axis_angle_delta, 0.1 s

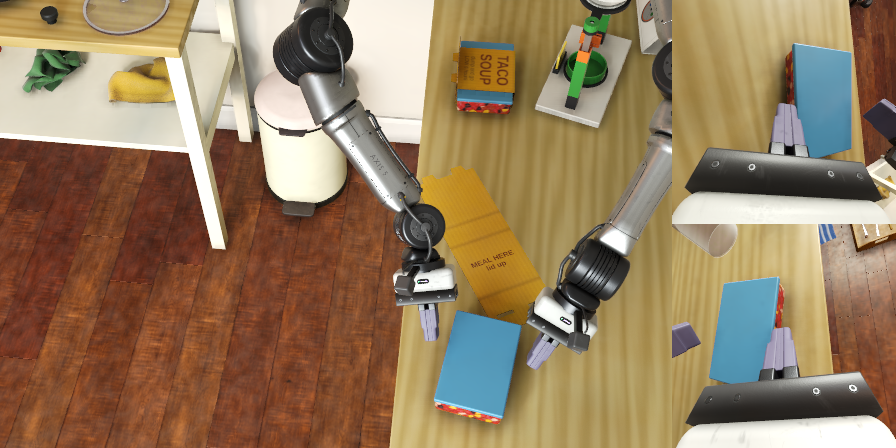R 719 -54 66, 73 20 -65, 8 -97 -21, 0. L 747 112 67, 51 -42 -76, -35 -90 26, 0. Base. Camera 1450 -71 1354, -58 -10 -81, -13 99 -3

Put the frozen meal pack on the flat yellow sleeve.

right position: 0.9 0.4 -2.3; rotation: -0.37 -0.88 -0.31 0.1; gripper: 0.1
left position: 0.7 -0.7 -2.3; rotation: 0.21 -0.82 0.52 0.2
base: 0.0 0.0 0.0
